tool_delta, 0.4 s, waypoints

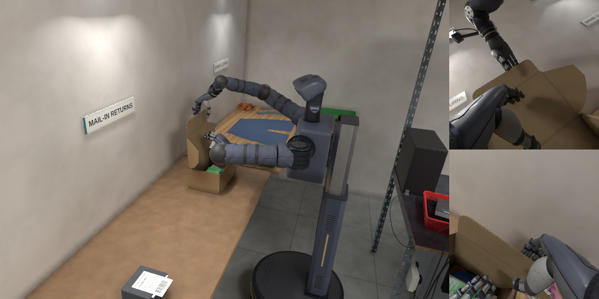R -111 571 1730, 0 100 1, -93 0 36, 50, tips 15 14 124, 21 79 125, 4 79 125, -13 80 121, -27 82 110. L -50 724 1683, -68 53 51, 42 85 -32, 92, tips 14 7 124, 21 -101 125, 4 -100 125, -12 -101 122, -28 -101 104. Base. Camera 1742, 1 41 91, 100 -3 0

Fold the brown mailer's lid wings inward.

R500500500500500500501t500500500i500500500m500500500r500500500l500500500 L514492536511500500502t501501500i500499500m500499500r500498500l500499500 B500500500
